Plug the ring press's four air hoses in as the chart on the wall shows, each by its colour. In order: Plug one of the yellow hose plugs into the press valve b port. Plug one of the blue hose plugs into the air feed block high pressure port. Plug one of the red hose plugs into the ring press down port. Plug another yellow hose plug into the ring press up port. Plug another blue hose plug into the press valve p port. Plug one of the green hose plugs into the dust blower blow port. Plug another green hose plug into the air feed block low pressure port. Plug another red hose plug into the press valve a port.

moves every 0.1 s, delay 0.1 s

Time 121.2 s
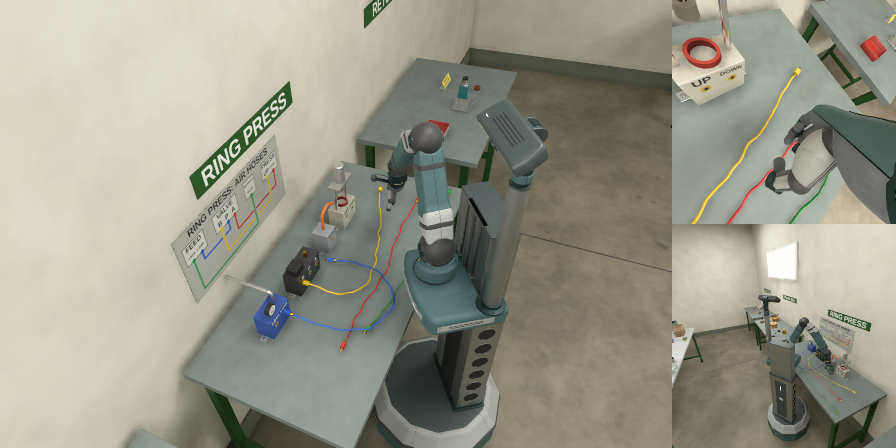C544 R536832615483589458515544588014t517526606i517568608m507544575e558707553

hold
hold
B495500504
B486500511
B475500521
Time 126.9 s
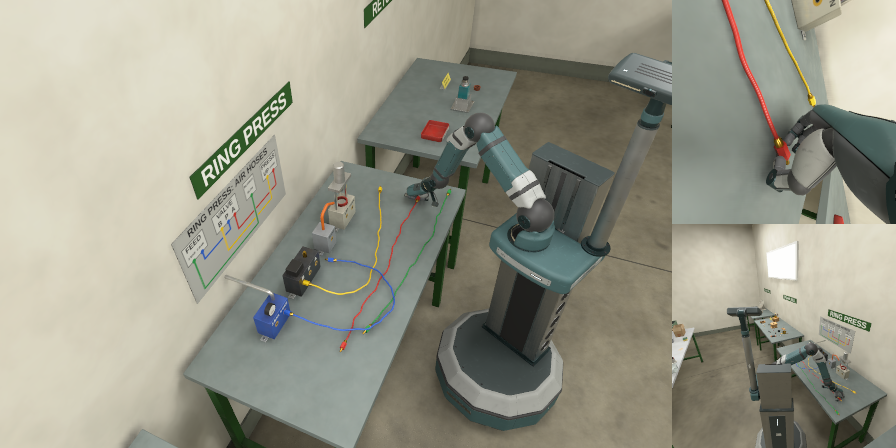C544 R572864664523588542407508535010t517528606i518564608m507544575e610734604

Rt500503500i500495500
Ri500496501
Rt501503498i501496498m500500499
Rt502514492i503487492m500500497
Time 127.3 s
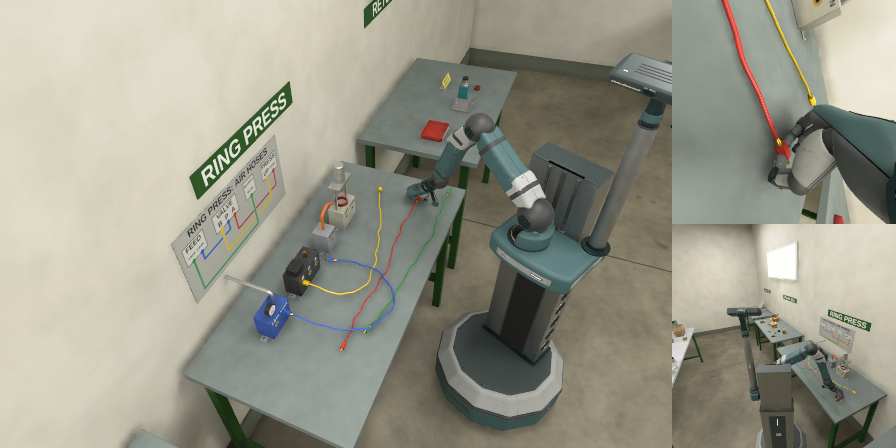C544 R572864664523588542407508535006t517531607i518560608m507544575e610734604

Rt503523486i505479485
Rt503525484i504479485m500500497
Rt503526484i504477485m500500497
Rm500500497
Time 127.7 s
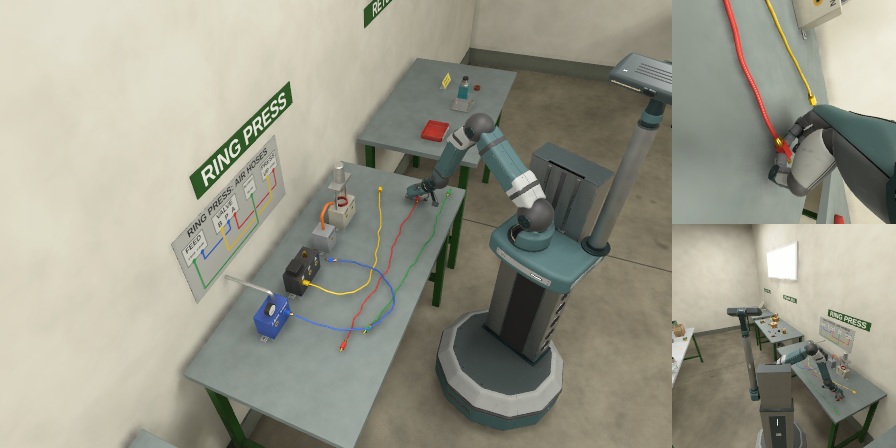C544 R573864664523588541407508535003t518533605i519559606m507544571e610734605

Rm500500497
Ri505477483m500500497
hold
Rt503525483m500500497
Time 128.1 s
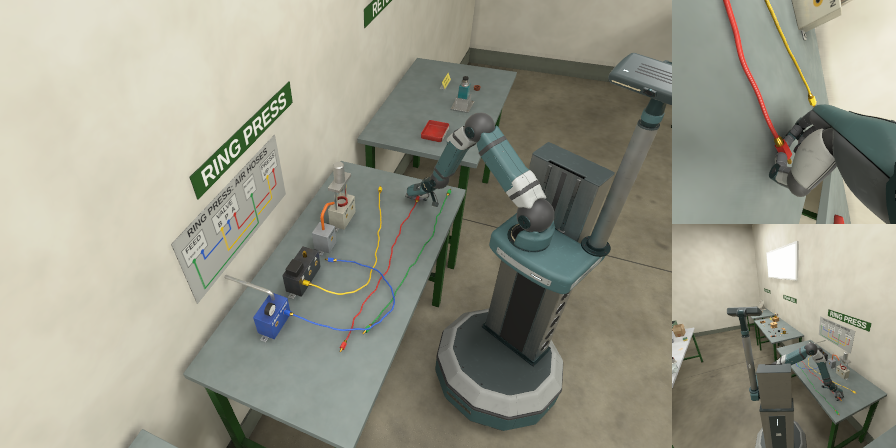C544 R573864664523588541407508535002t518534606i519559607m507544567e610734604

hold
Rm500500497
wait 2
R500491500m500501499
R499480499500499499500
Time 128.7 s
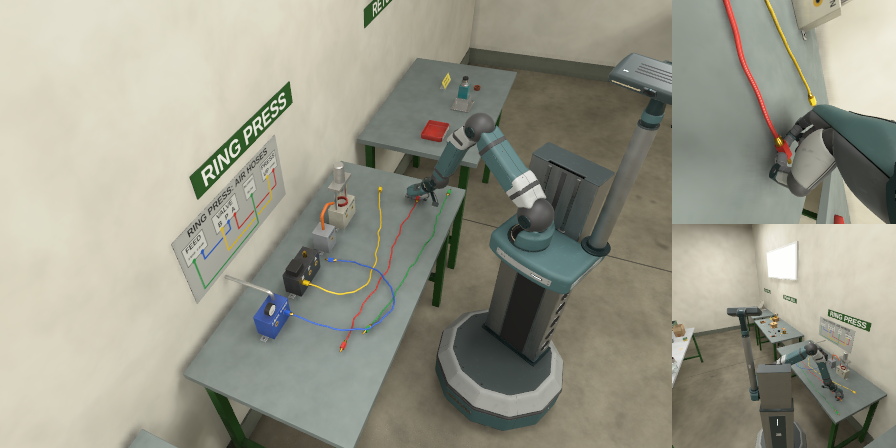C544 R573864664523588541407508535002t518534606i519559607m507544563e610734604

R491472495500494497500t503523484i505477484
R482472489501489494500t502520487i504480487m500501499
R471478483501482490500t501516490i503483490m500501498
R465485479502478488500t501512493i503487492
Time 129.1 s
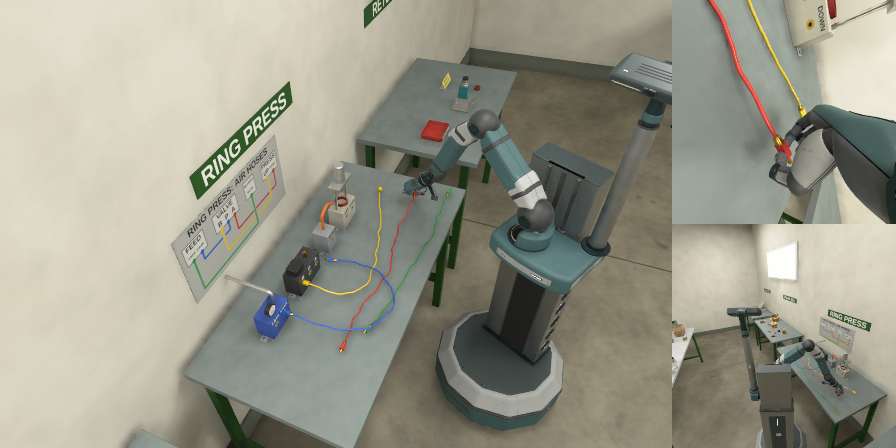C544 R568853661524586545404514524003t518534606i519559607m507545562e612728599

R461490477502476488500t501511494i502488493
R461492476502475488500m500500501
R460493476502475488500
R461495475503475488500t501513493i503487493
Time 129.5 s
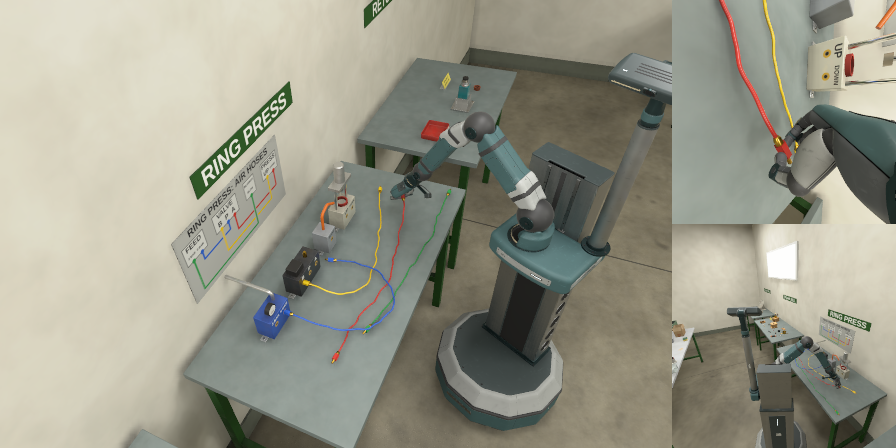C544 R553849652521580556405531492003t518534606i518559607m507546561e607725592

R461497475503475489500t501515491i503485491
R460498475503475489500t501518489i502482488m500499501
R460500475503475489500t503520487i501480486
R461502475503475490500t503523485i503478484
